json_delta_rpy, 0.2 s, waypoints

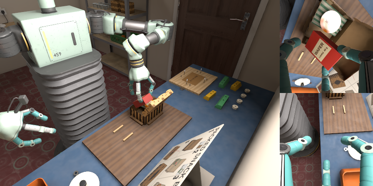R 393 -239 191, -1 67 -74, 87 -36 -34, 74, tips 0 -45 147, 38 22 146, -38 23 147. L 447 185 154, 23 0 -97, 37 93 9, 81, tips 0 36 146, 60 -35 147, -32 -22 148. Base. Camera 922 -250 657, -60 53 -60, 67 75 -1

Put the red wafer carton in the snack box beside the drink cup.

{"right": {"position": {"x": 0.1, "y": -0.3, "z": -0.1}, "rotation": {"roll": -0.1, "pitch": 0.0, "yaw": 0.2}, "thumb": {"thumb_x": 0.0, "thumb_y": -0.1, "thumb_z": 0.0}, "index": {"index_x": 0.5, "index_y": -0.2, "index_z": 0.0}, "middle": {"middle_x": -0.1, "middle_y": 0.2, "middle_z": -0.2}}, "left": {"position": {"x": -2.7, "y": -2.1, "z": -25.0}, "rotation": {"roll": 0.4, "pitch": 0.0, "yaw": 0.0}, "grip": 0.46, "thumb": {"thumb_x": 0.0, "thumb_y": -5.8, "thumb_z": -1.2}, "index": {"index_x": 0.1, "index_y": -0.2, "index_z": -0.1}, "middle": {"middle_x": 4.0, "middle_y": 5.8, "middle_z": -1.0}}, "base": {"forward": 0.1, "left": 0.1, "turn_left": 0.0}}
